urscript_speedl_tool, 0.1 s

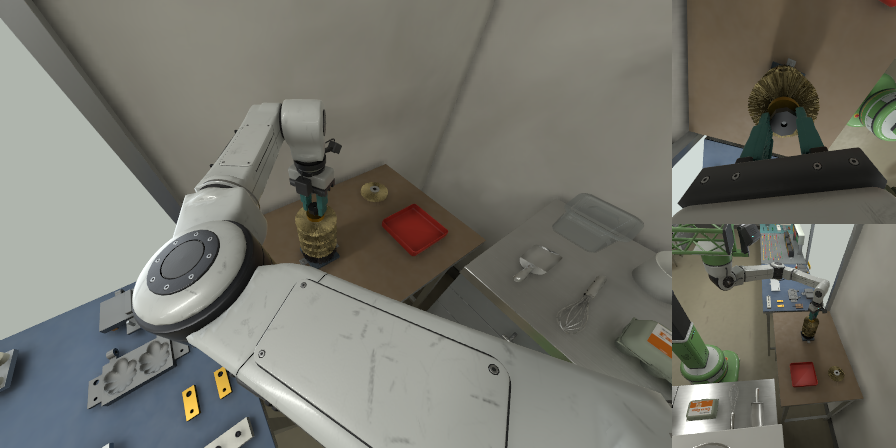R -55 422 413, 0 100 0, 89 -1 -45, 34. Base. Head -31 50. Camera 648, 0 77 64, 100 0 0

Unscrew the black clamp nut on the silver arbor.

speedl(in_tool([0.000, 0.000, 0.000, 0.00, 0.00, 0.00]), a=5)
rq_move(130)
set_base([0.000, 0.000, 0.00])
set_head([0.00, 0.00])
